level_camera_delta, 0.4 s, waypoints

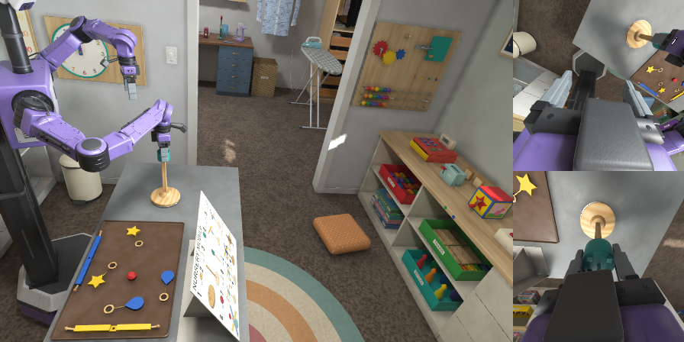R -316 750 1159, -1 100 0, -35 0 94, 51. L -486 540 1308, 0 100 0, 47 0 -88, 94. Base. Camera 992, 7 56 83, 99 -12 0

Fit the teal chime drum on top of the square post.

R498504499498500500490 L500500501500500500500 B500500500
